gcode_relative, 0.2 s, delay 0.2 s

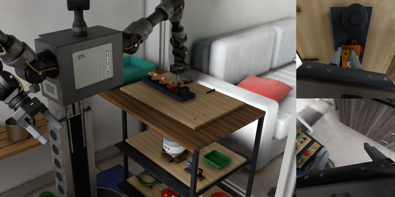R 407 -393 367, 62 34 -71, 60 -78 15, 110. L 48 716 97, 0 0 -100, -37 -93 0, 27. Base. Camera 1280 -852 943, -62 65 -44, 72 69 0

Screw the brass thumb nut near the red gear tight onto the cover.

T2 G91 G1 X-0.7 Y0.4 Z-0.1 A0.1 B0.1 C-21.5 S36.9
